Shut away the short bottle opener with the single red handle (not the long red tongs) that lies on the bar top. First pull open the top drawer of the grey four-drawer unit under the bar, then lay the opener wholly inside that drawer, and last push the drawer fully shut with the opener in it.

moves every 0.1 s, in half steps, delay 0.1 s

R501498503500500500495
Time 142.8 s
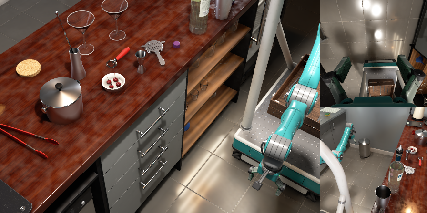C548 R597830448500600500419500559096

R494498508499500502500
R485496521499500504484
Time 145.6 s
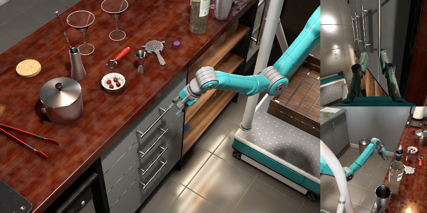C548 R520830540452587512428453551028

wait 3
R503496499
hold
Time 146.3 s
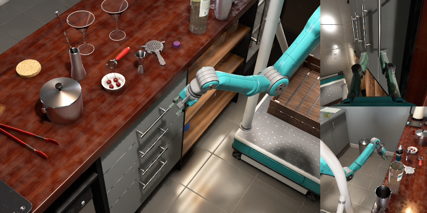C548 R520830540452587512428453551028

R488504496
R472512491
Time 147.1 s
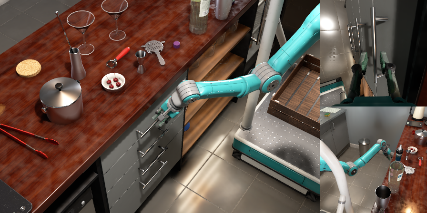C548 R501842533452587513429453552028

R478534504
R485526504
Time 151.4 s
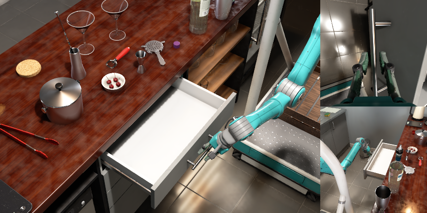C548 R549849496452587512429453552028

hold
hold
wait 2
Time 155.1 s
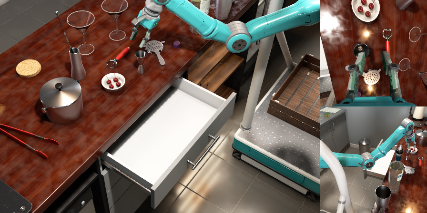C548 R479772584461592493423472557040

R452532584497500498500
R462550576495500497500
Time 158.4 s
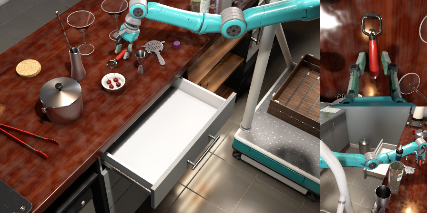C548 R462805599467594489421479558035

hold
hold
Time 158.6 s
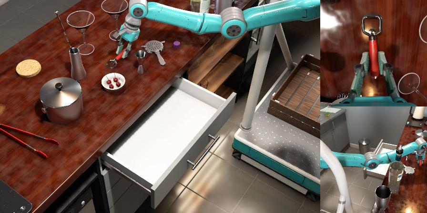C548 R462805599467594489421479558020

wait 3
R503496502
hold
hold
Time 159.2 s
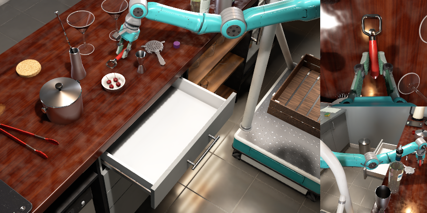C548 R462805599467594489421479558020

hold
R502478494
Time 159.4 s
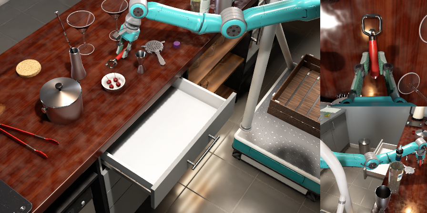C548 R462805600467594489421479558020

R503458485
R504436473
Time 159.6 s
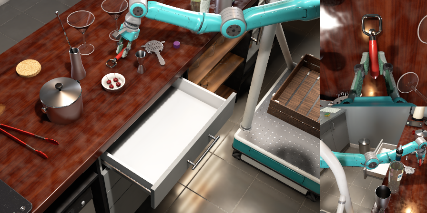C548 R462802599467594489421479558020

R506422460
R508418442499500502500
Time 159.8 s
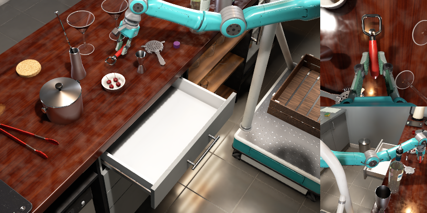C548 R462795595467594489421479558020

R511430427499500504500
R513448417501500506500
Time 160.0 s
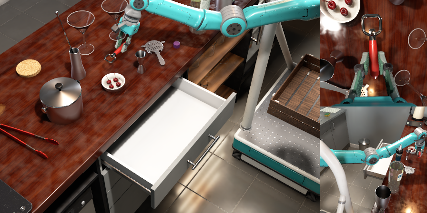C548 R463787588466593489421478558020

R516464406500500507500
R519482402498500506500
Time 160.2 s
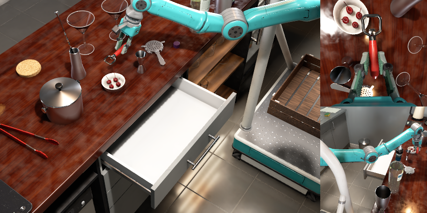C548 R464783581464593489422477558020

R525494400498500506500
R536500406499500504500
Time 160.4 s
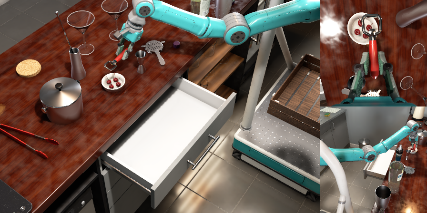C548 R466781567462592489423475558020

R545500410499500504500
R556502415
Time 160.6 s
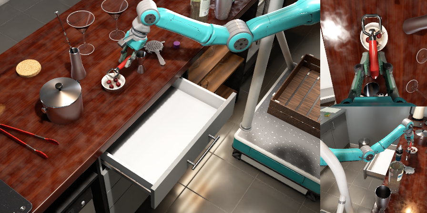C548 R469781559460591489423474558020

R567504420497498501500
R574506427496498499500
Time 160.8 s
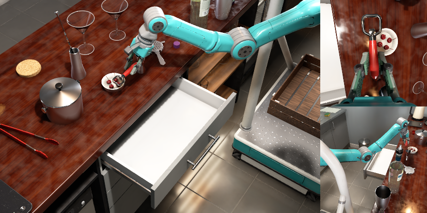C548 R475781549459591489423473558020

R578508432495498497500
R579510435
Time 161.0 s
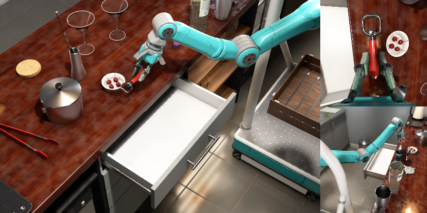C548 R485783539459590487423474558020

R577516437496500495500
R575532440
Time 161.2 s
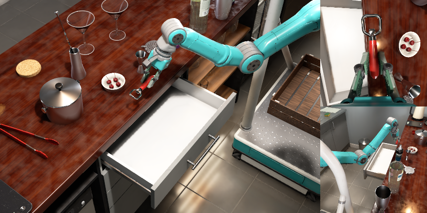C548 R492784534460590486423475558020

R569548445499498494500
R556566454
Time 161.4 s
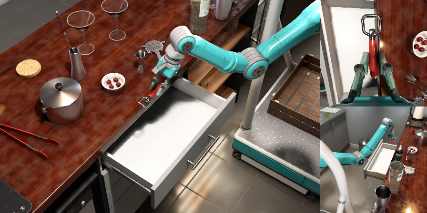C548 R502789525461591485422477559020

R542580463501500496500
R529592476501500496500
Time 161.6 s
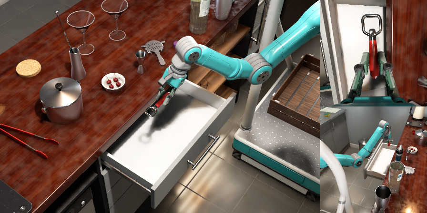C548 R507797520463592485422478558020

R517596485502500497500
R510598492502500497500
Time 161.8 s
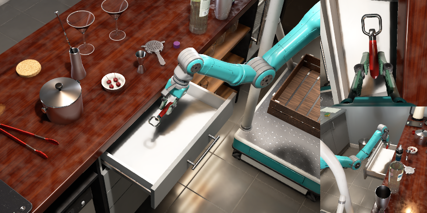C548 R510808518465592485421479558020

R508596496504500498500
R505590496504500498500
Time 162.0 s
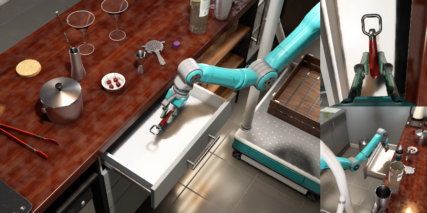C548 R510819517466593487421480558020

R505576496
R504552498501500498500
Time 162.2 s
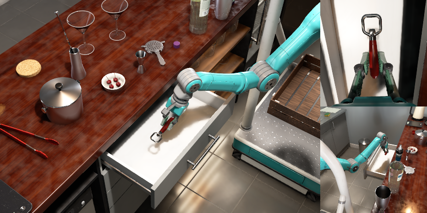C548 R511829516467594488421479558020

R504530498
R503512499
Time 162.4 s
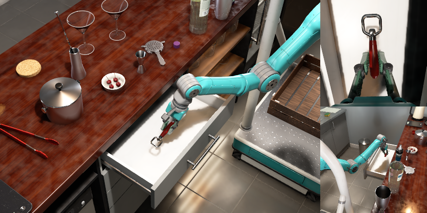C548 R511834516467594488421480558020

hold
hold
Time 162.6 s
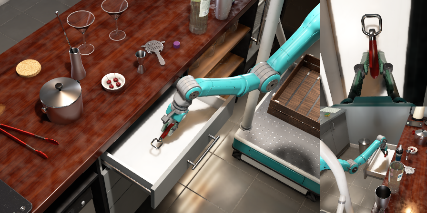C548 R511836516467594488421480557020

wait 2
R502510501
R502524501
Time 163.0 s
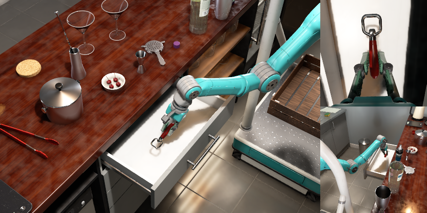C548 R511836516467594488421480557020

R502542501
R502552501
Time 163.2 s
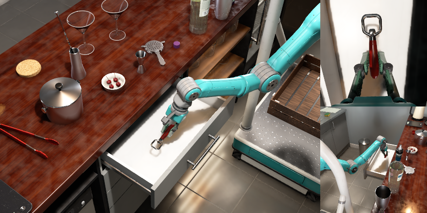C548 R511838516468594489421480557020

R503550499
R503540499
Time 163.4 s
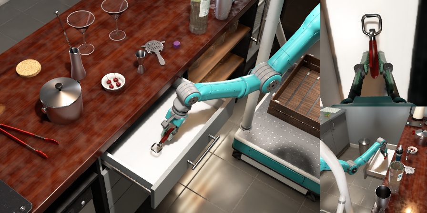C548 R511845516468594489421480557020

R503528502
R503518502499500502520
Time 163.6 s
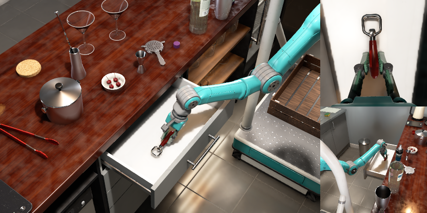C548 R511849516468594489421480557020

R502506501
hold
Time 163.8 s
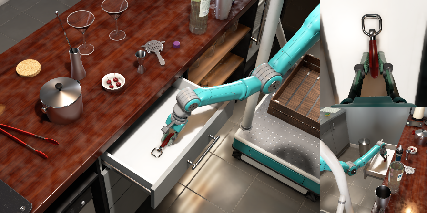C548 R511852516467594488421480558020

hold
R502498501
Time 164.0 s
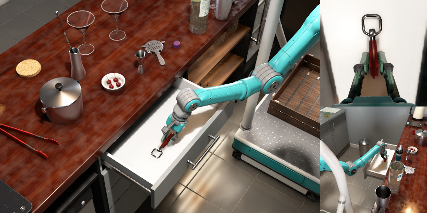C548 R511852516467594488421479558022

hold
hold
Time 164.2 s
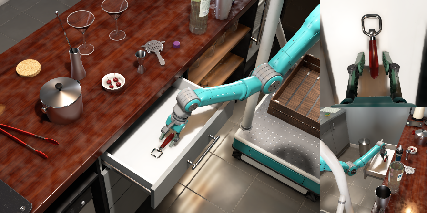C548 R511852516467594488421479558040

hold
R503484499
R506464499
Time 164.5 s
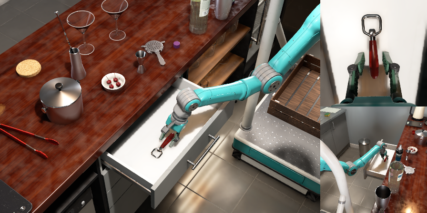C548 R511852516467594488421479558040

R508438496
R512418494
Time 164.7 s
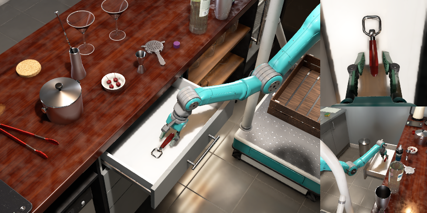C548 R512849516467594488421479558040

R516404491
R521398488503500499494
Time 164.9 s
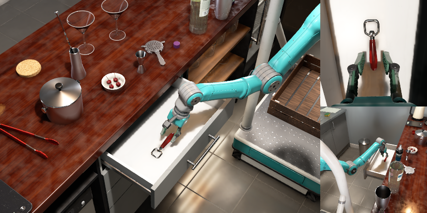C548 R513840515467594488421479558040

R537406477504500501500
R555420465505502503485
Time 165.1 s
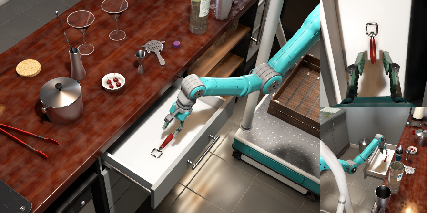C548 R515829514467594489421479557040

R572448455507502505500
R584472448508500506482
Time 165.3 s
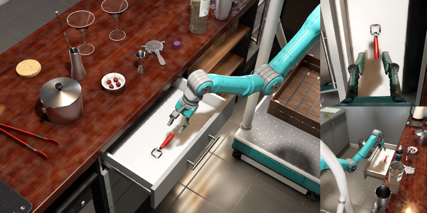C548 R521820510465593490422477557034

R590488443508500506500
R591498441508500506491
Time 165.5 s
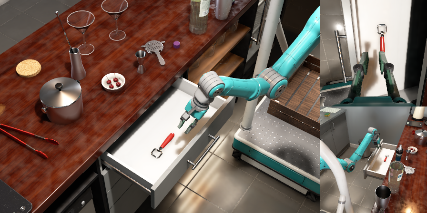C548 R528818506464593492422474557023

R590508443510500507500
R585518447510502507492
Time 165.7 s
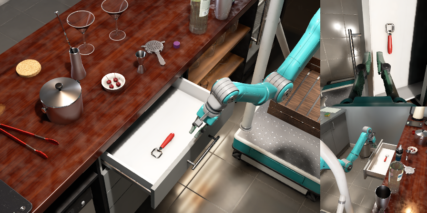C548 R537817499461592495423471556013

R571544457507502505500
R551572467505500503500
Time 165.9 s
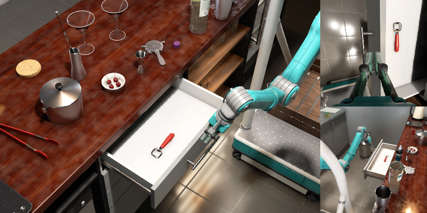C548 R549819491458591500424465555000

R529594483
R509600497
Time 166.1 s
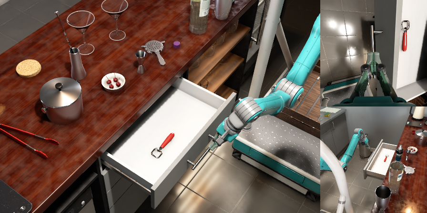C548 R555827488457590502425463555000

R494596508500500500500
R484584513
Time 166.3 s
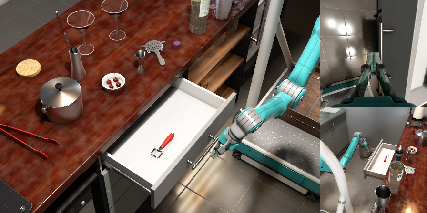C548 R556839487457590502425463555000

R471554524
R460522533
